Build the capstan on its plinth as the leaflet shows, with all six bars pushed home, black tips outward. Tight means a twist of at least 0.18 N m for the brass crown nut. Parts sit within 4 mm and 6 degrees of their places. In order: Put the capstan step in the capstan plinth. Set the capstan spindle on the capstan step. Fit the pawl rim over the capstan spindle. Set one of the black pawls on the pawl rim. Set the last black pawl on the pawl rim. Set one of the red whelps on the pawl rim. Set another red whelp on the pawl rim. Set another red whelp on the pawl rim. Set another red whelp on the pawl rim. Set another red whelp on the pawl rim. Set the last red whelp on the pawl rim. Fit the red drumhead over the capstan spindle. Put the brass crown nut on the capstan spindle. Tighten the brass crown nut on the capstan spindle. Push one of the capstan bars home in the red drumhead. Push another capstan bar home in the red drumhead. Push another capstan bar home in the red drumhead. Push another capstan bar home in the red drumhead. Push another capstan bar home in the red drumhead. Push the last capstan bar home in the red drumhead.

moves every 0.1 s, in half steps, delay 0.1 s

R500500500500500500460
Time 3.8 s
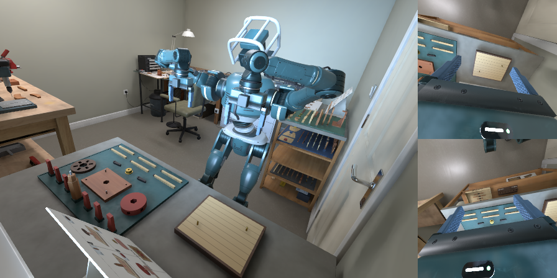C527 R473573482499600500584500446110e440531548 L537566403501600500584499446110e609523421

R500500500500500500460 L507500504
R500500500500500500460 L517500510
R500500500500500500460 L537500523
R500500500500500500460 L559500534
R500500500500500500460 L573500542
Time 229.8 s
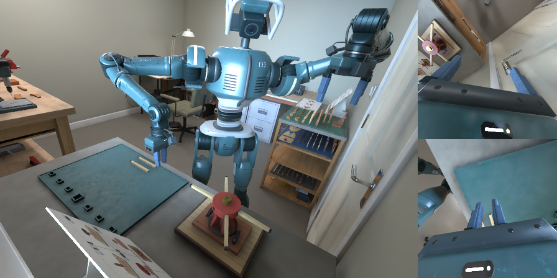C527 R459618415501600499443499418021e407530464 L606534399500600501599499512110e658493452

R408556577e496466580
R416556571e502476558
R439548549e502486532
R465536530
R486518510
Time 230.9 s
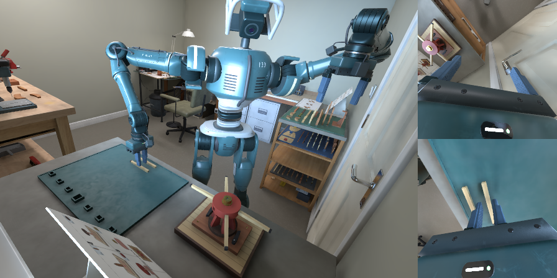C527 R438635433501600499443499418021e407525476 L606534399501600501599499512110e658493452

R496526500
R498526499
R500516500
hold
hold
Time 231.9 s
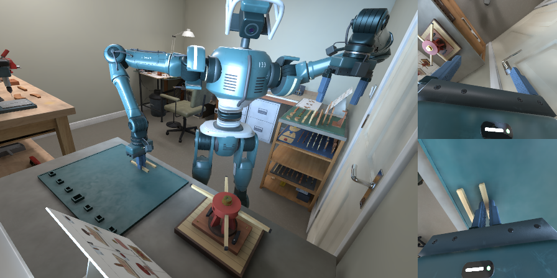C527 R437639433501600499443500418009e407527472 L606534399501600501599499512110e658493452

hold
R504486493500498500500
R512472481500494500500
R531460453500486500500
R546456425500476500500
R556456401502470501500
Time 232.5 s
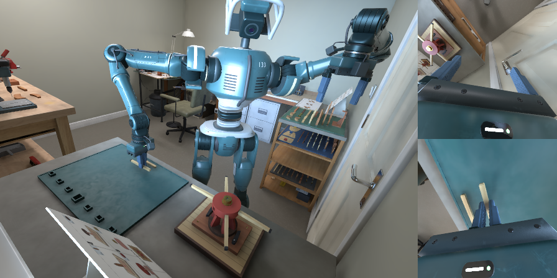C527 R442633426501600499449499414009e407527472 L606534399501600500599499512110e658493452

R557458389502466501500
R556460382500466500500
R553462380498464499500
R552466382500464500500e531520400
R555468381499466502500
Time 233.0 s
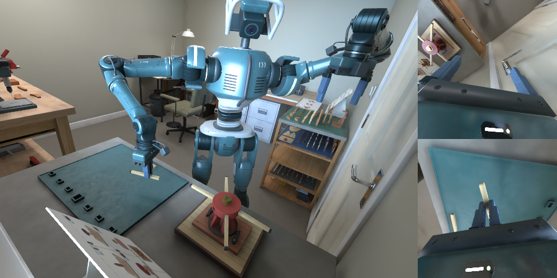C527 R458621394501600500481500402009e412536446 L606534399501600501599499512110e658493452

R557466380499466502500
R563468386500464500500
R573470390498464499500
R580472397497464501500
R591472406499466502500
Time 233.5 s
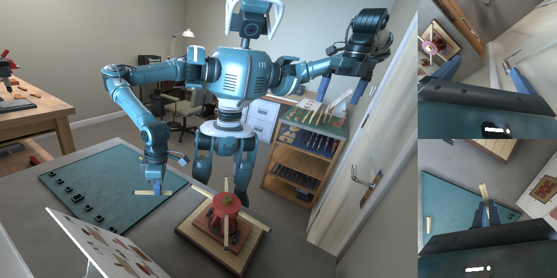C527 R476613364500600500514500401009e429539420 L606534399501600501599499512110e658493452

R599474415499466502500e594496417
R607482430498466499500
R604490446498468499500
R579502467498476499500
R548510483497486501500
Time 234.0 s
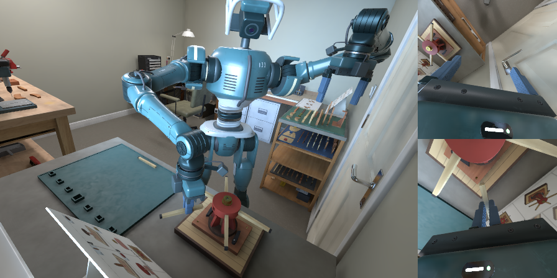C527 R502608348500600500541500409009e452540403 L606534399501600501599499512110e658493452

R520512494
hold
hold
hold
R500500500500500500509
R502498501
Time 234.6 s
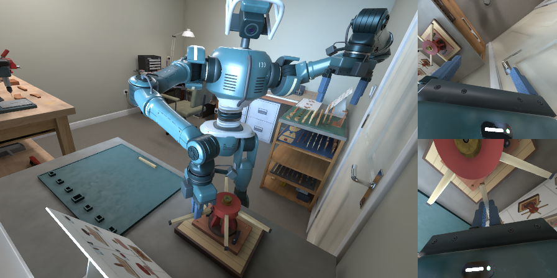C527 R504610347500600499543499410009e454541402 L606534399501600501599499512110e658493452

R505498503
R509496505499500502500
R511498505
R511498505
R511500505
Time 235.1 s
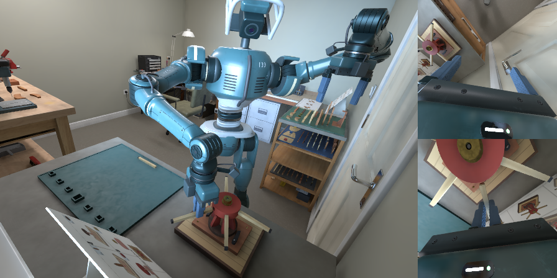C527 R506609348499600499543499410009e455540402 L606534399501600501599499512110e658493452

R510500506
R510500506
R510500506
R511498505
R510498504
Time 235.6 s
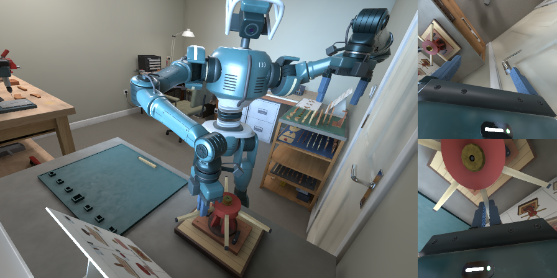C527 R509609350499600499543499410009e456540402 L606534399501600501599499512110e658493452

R510498504499500502500
R511500505
R511500505
R510500506
R510500506500498500500
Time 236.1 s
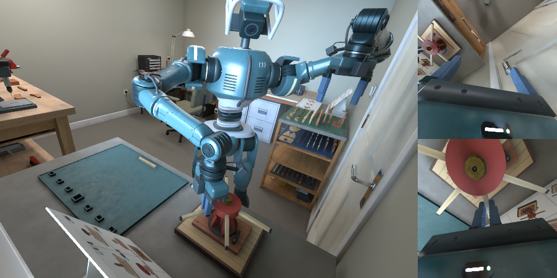C527 R512609351498600498543499410009e457540401 L606534399501600501599499512110e658493452

R511500505499498502500
R510500504
R507498504
R505500503
hold
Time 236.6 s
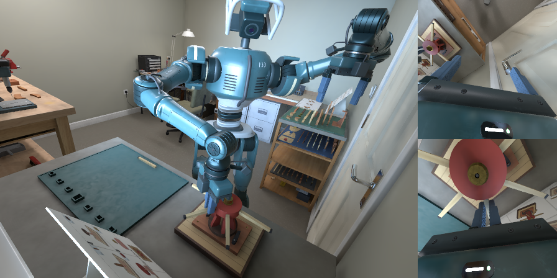C527 R514609352497600498544499410009e458540401 L606534399501600501599499512110e658493452

hold
R502502501500500500510
R502502501500500500509
hold
hold
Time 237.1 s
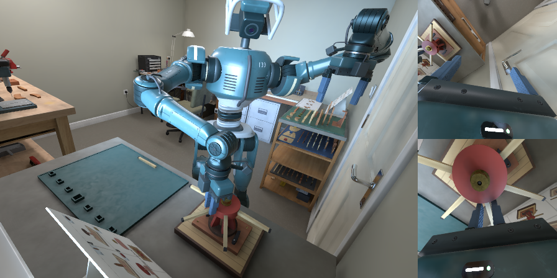C527 R514609352497600498544499410018e459540401 L606534399501600501599499512110e658493452

hold
hold
hold
hold
R497484501
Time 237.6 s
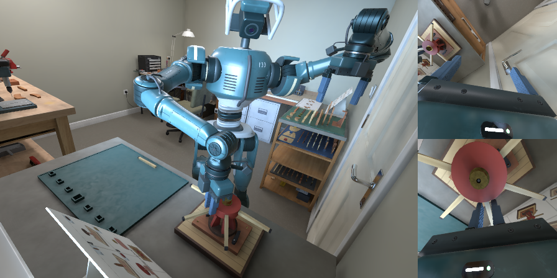C527 R514609352497600498544499410018e459540401 L606534399501600501599499512110e658493452

R492466505500502500500
R471458520500510500500
R448462538500518500503
R421478559501526498500
R407494574501530498500
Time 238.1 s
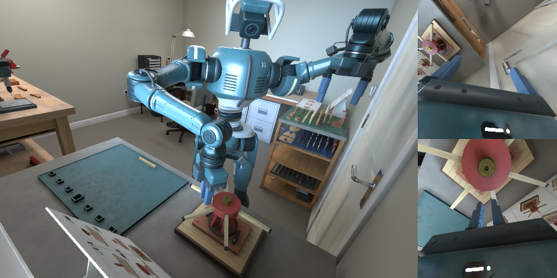C527 R506601358497600498535499407021e446536406 L606534399500600501599499512110e658493452

R403510586501534498500
R404520591501534498500
R409526594503534499500
R412530596503534499500
R416532598501534498500
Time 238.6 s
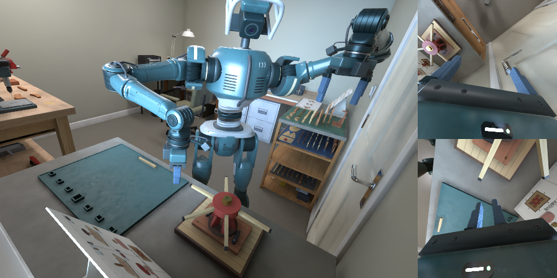C527 R481605380498600499506499400021e421536428 L606534399500600501599499512110e658493452

R420534603501534498500
R426534605501534498500
R430536605501534498500
R434538607501534498500
R437540609503532499500
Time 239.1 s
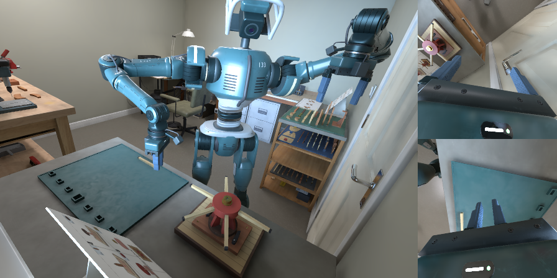C527 R461615407500600499475499403021e408532458 L606534399500600501599499512110e658493452

R443542611501532498500
R449544609500532500500e495468596
R454550605500530500500
R462552592501526498500
R473548566501518498500
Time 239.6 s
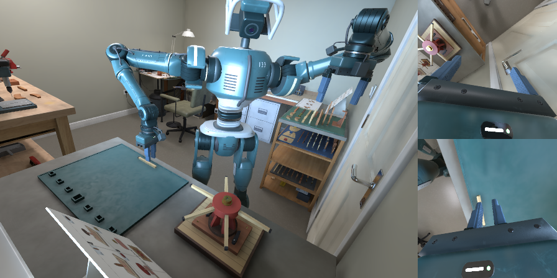C527 R447627435500600499449499414021e407524480 L606534399501600501599499512110e658493452

R487538537500510500500
R496522514500504500500
hold
hold
hold
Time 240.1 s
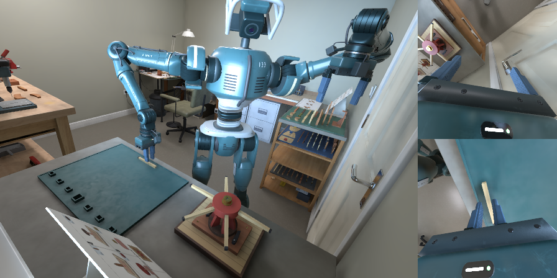C527 R444634442501600499443500418021e407524480 L606534399501600501599499512110e658493452

R497510498
R494520499
R496526500
R498526499
R500516500
hold
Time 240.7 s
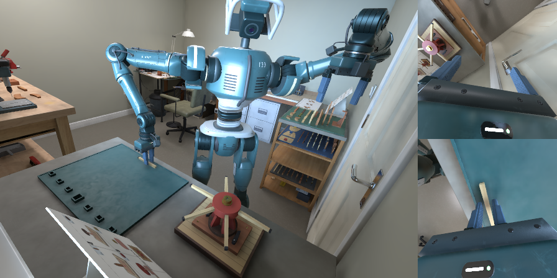C527 R443639442501600499443500418021e407526475 L606534399501600501599499512110e658493452

hold
R500500500500498500479
hold
R500500500500500500500
hold
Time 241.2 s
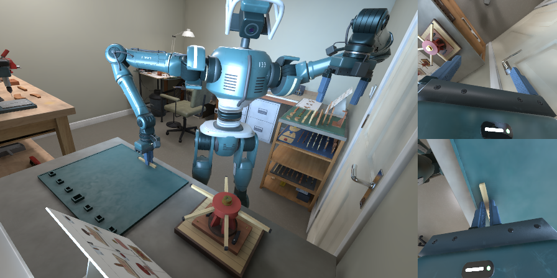C527 R443639442501600499444500417009e407526475 L606534399501600501599499512110e658493452

hold
hold
R500482496500502500500
R506460487500506500500
R519436465500518500500
R535424439500530500500
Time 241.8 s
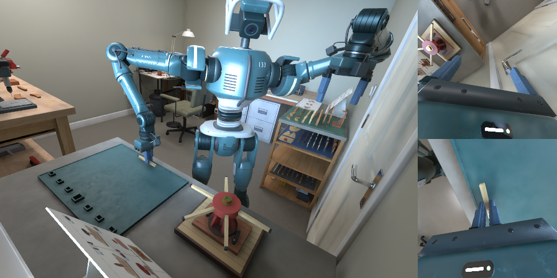C527 R444635441501600499442500419009e407525478 L606534399501600501599499512110e658493452

R555424419502542501500
R572432410502550501500
R585440412500554500500
R594448417500556500500
R602452422500558500500
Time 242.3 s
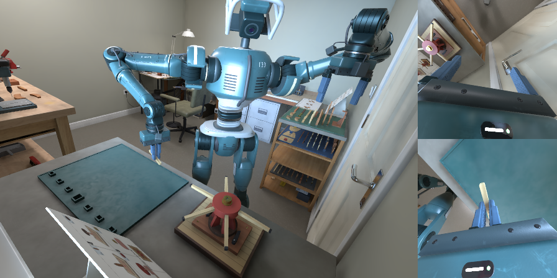C527 R462615419500600499413500450009e408532460 L606534399501600501599499512110e658493452

R607456425502558501500e542518356
R610460429502558501500
R612462433500558500500
R617466440500560500500
R621466441500560500500
